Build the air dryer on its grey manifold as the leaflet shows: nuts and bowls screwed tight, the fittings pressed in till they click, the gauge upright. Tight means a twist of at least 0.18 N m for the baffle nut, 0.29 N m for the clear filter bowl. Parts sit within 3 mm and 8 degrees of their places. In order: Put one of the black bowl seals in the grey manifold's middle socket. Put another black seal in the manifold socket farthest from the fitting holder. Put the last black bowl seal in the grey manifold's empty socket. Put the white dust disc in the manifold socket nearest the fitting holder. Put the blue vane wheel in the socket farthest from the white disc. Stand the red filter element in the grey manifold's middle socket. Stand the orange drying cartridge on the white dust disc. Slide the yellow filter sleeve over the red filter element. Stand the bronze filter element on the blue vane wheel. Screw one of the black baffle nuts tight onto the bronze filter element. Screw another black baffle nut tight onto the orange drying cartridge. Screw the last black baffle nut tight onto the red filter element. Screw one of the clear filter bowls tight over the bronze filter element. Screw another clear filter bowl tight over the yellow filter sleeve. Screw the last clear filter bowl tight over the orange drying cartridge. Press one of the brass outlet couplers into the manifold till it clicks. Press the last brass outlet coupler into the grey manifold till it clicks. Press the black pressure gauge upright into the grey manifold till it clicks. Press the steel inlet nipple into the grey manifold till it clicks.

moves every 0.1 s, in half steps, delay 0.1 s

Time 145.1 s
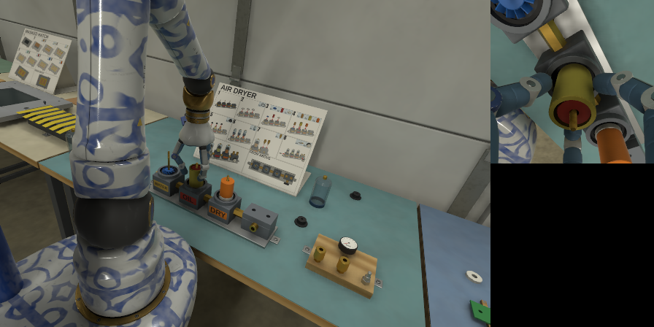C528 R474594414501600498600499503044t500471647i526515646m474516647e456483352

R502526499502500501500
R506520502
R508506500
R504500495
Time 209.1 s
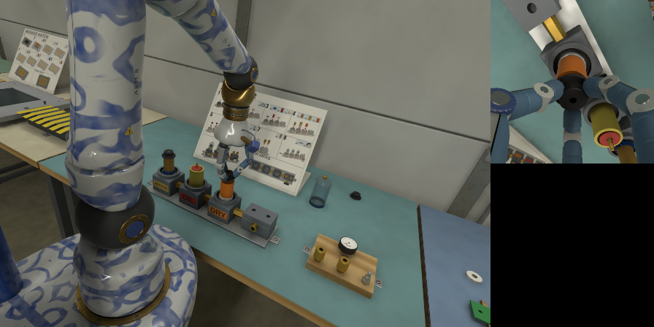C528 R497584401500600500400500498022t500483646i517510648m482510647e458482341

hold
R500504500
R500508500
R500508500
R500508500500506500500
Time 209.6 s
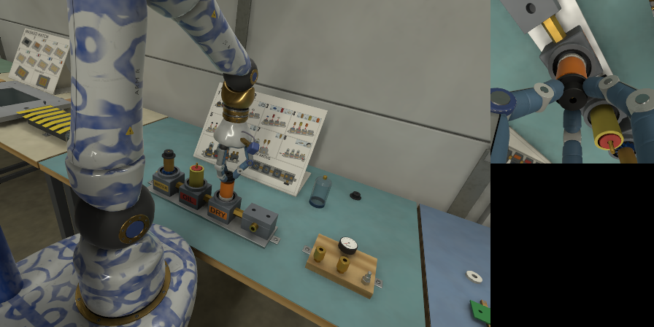C528 R497585401500600500400500498022t500483646i517510648m482510647e459482341

R500506500500542500500
R501504498500582500500
R501504498500598500500
R501506498500602500500
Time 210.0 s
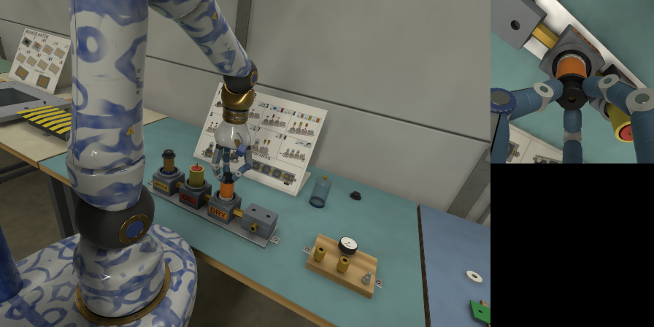C528 R497586402500600500408500538023t500482646i518509647m483511647e459482342

R501506498500602500500
R499506498498600499500
R499506498498600499500
R499506498498602499500
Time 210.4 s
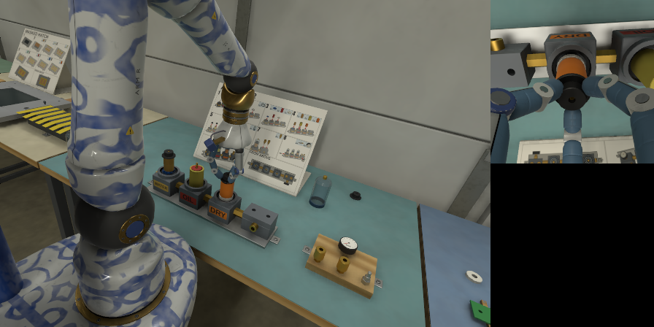C528 R497586402500600501460499592023t500482646i518509647m483511647e459482342

R499506498498602499500
R497506497498602501500
R497504497498600501500
R496504499498600501500
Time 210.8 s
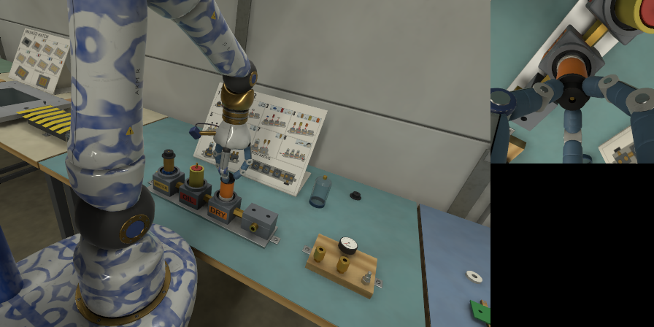C528 R497586402500600501536499593023t500483646i518509647m483511647e459482341

R496504499499602502500
R496504499499602502500
R496504499498602501500
R496504501498600501500
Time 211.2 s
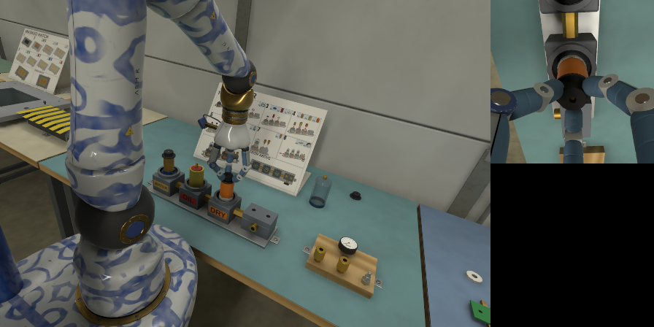C528 R497586401501600501591499542023t500483646i518509648m483511647e459482341

R496504501499602502500
R498504501501602502500
R498504501499600502500
R498504501499602504500
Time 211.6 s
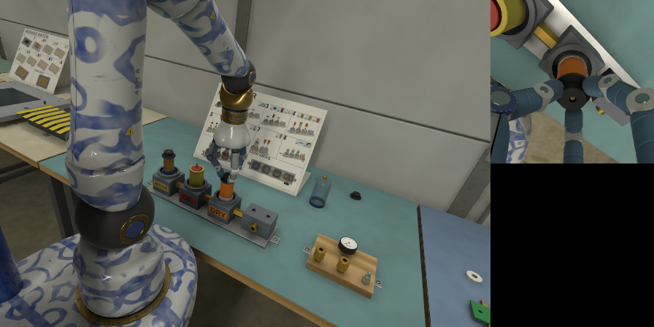C528 R497586401501600501594499466023t500483646i518509648m483512647e459482341

R497504503501600502500
R497504503501602502500
R499504502501602502500
R499504502501602502500
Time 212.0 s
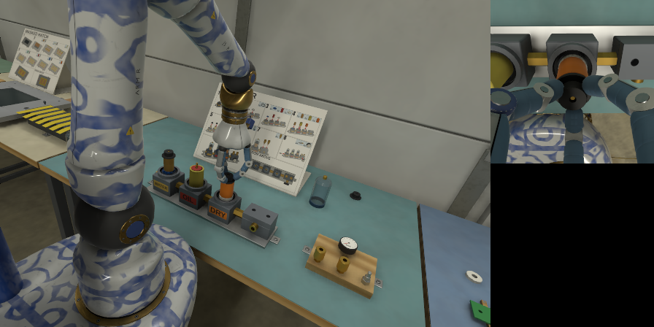C528 R497586402501600500544500410023t500483646i518509648m483512647e459482342

R499504502501602502500
R499504502501594502500
R499504502500560500500
R499504502500520500500
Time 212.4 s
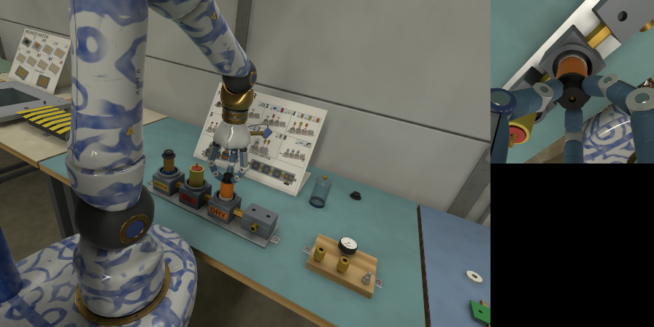C528 R497586402501600500475500403023t500482646i518508648m483511647e459482342

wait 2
Rt500514493i479490488m519487489
Rt500505497i488495494m510493494
Rt500496499i499502498m499499498
Rt500493500i503504499m495501499
Rt500492501i504505500m494501500
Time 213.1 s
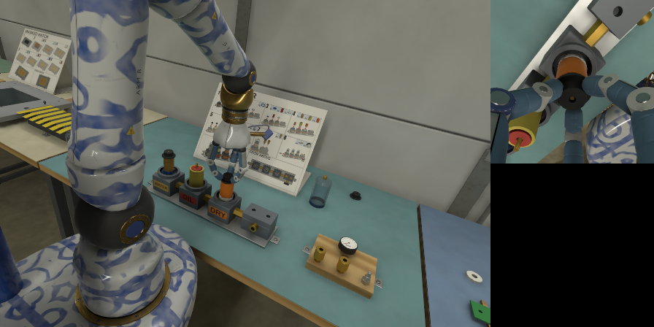C528 R497586402501600500471500404024t500481646i519509647m483511647e459482342

Rt500495501m494501501
Rm497501501
Ri501500500
R500498500500476500500m501500500
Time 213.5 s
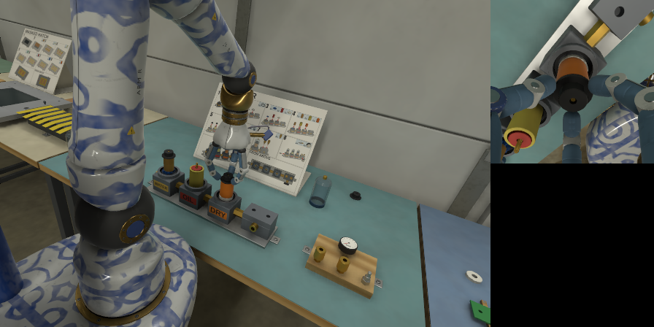C528 R497586402501600500471500404035t500474647i522513647m477512647e459482342

R500498500500432500500i499499500
R500496500500404500500
R500494500500396500500
R498496499500394500500t500501500
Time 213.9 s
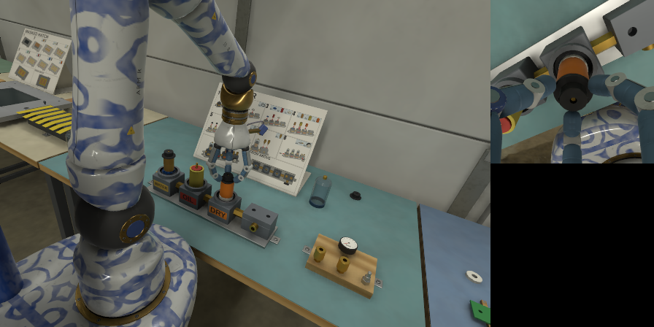C528 R497586402501600500515500401035t500474647i522512647m478513647e459482342

R498498499500394500500
R501500498500394500500
R501500498500394500500
R500500500500394500500
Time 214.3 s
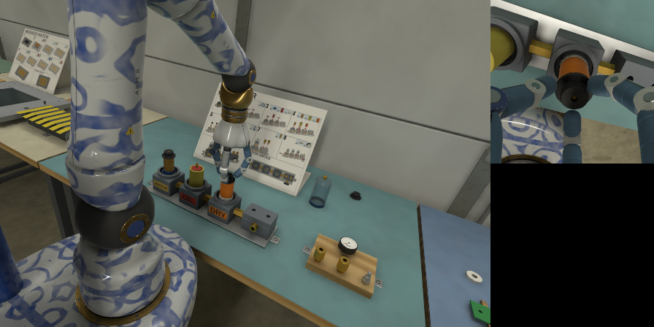C528 R496585402501600500582500443034t500475647i521512647m478513647e459482341

R500500500500394500500
R502500501500394500500
R502500501500396500500
R500500500500392500500
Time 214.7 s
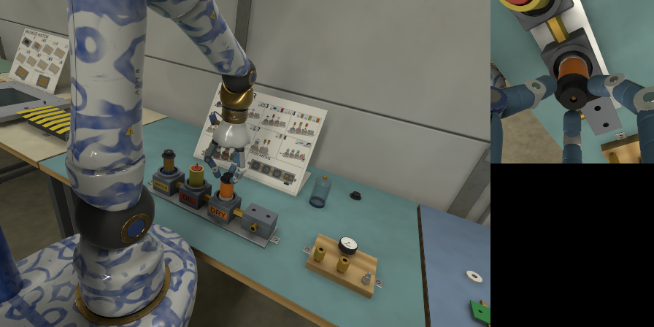C528 R496585402500600501598499521034t500475647i521512647m478513647e459482341

R500498500500392500500
R500498500500394500500
R500500500498394499500
R500500500499394498500
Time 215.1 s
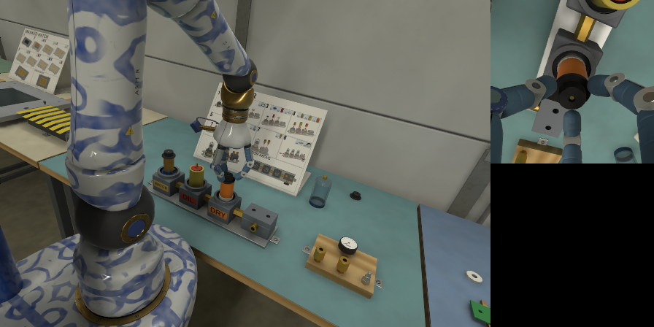C528 R496585402500600501551499586034t500475647i521512647m478513647e459482341

R500500500500394500500
R501500498500394500500
R502500501500394500500
R500500500500394500500
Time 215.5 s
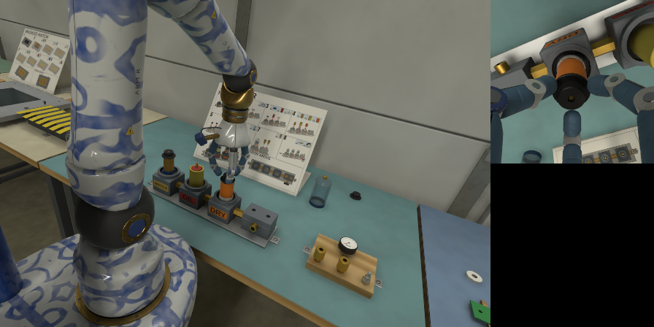C528 R497585402500600500472500596033t500475647i521512647m478513647e459482341

R500500500500394500500
R500500500501394498500
R500500500501394498500
R498500499500394500500
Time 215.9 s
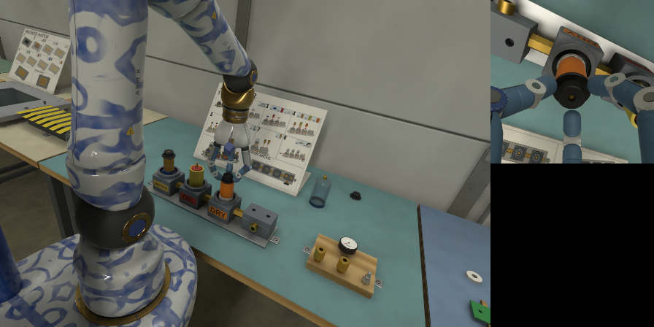C528 R497585402500600500411500546033t500475647i521512647m478513647e459482342

R500502500500394500500
R500502500500394500500
R500502500500394500500
R500502500501418498500
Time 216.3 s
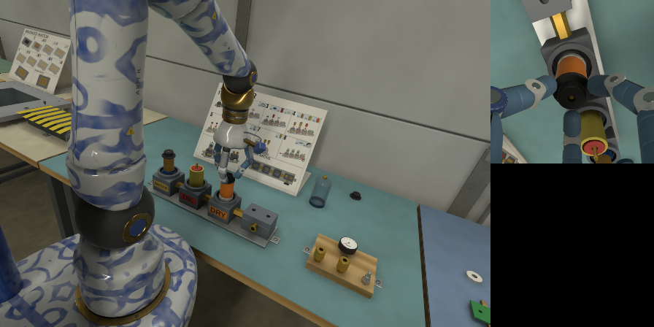C528 R496586402500600500406500466033t500475647i521512647m478513647e459482342

R500502500501464498500
R501500498500492500500
hold
hold
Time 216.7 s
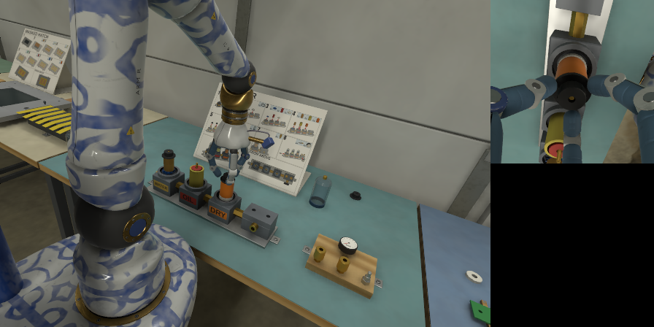C528 R496586401500600500425500434033t500475647i521512647m478513647e459482342

Rt500505500i495497500m504497500
hold
Rt500505500m505498500
Rt500505500i495497500m505498500
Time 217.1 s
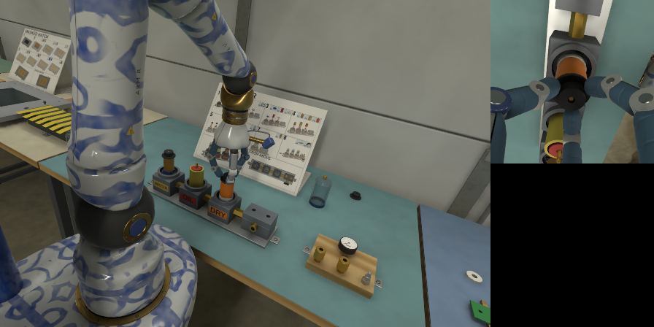C528 R497586401500600500425500434026t500479647i518511647m481510647e459482342

Rt500501500i495497500m505498500
Ri494497500m501500500
R499502502t500505498i494497497m505497497
Rt500512495i487493492m513492493
Rt500517492i480488487m520488488
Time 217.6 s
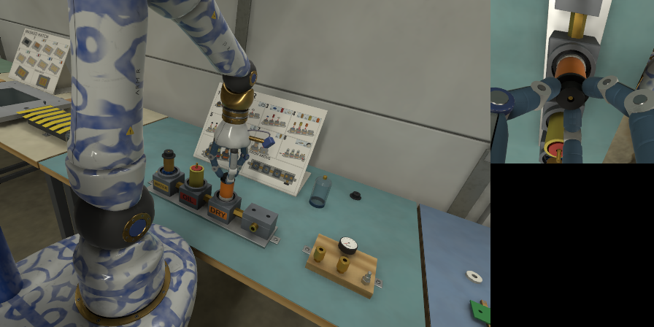C528 R497586401500600500425500434024t500480647i517510648m483510647e459482342

Rt500518491i477487486m521487487
R499502502500524500500
R499502502500568500500
R499502502500596500500
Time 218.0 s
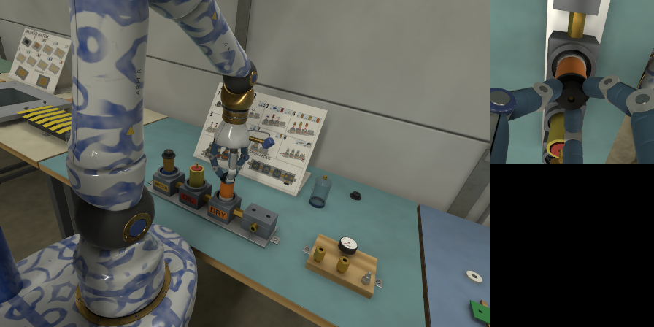C528 R497586401500600500420500440022t500482647i517510647m483511647e459482342

R499502502501606498500i477487486
R499502502501606498500
R500502500500608500500
R502502501500608500500
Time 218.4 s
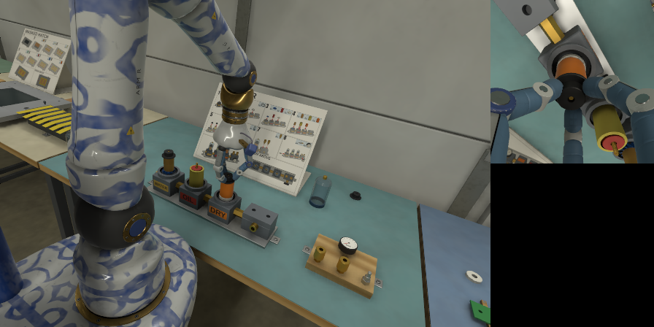C528 R497586402500600500401500512022t500482647i517510647m484511647e459482342

R500502500500608500500
R500502500500608500500
R502502501500606500500
R502502501498608499500
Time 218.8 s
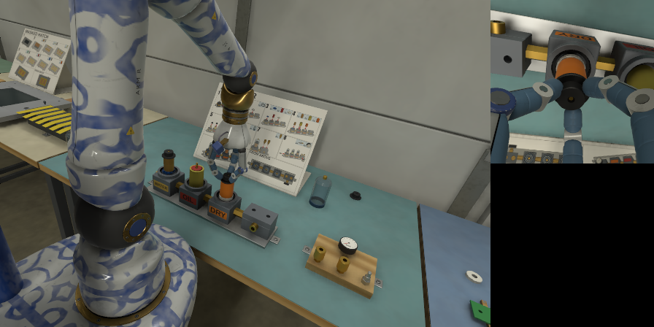C528 R497586402500600501441499581022t500482647i517510647m483511647e459482342

R500502500498608501500
R500502500499606502500
R500502500500606500500
R500502500498604499500
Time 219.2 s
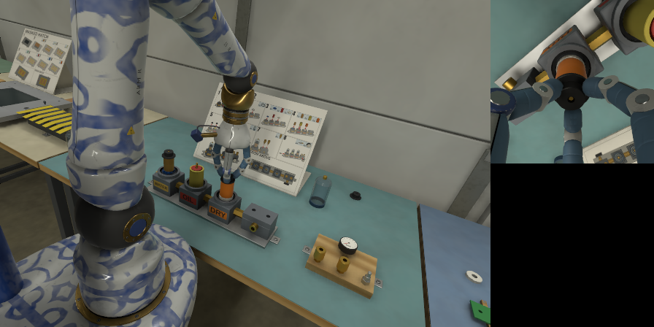C528 R497586402500600501520499598022t500482647i517510647m483511647e459482342

R501502498499608502500
R501502498499608502500
R500502500499606502500
R500502500499606502500
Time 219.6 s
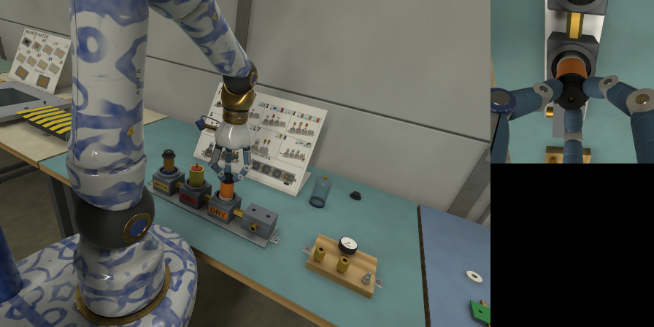C528 R497586402500600500585499553022t500482646i517510647m483511647e459482342

R498502499499606502500
R498502499499606502500
R498502499500606500500
R498502499500606500500
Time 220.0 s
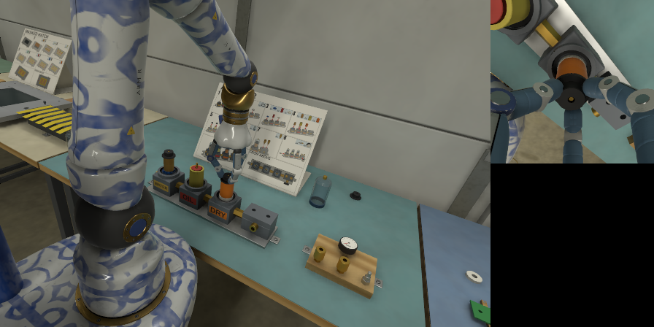C528 R497586402500600500597500474022t500482646i517510647m483511647e459482342

R498502499501604502500
R498502499501606502500
R498502499500608500500
R498502501500606500500
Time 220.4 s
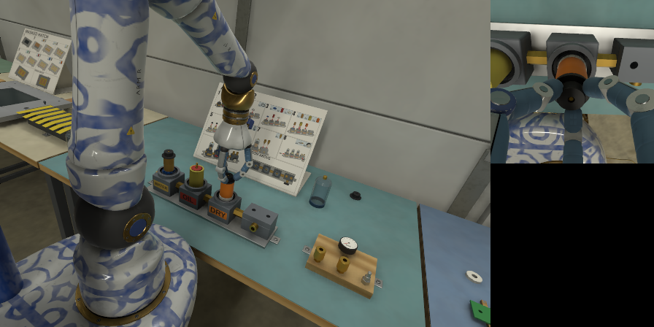C528 R497586401500600500547500412022t500482646i517510647m483511647e459482342

R498502501502604501500
R498502501502582501500
R499502502502540501500
hold
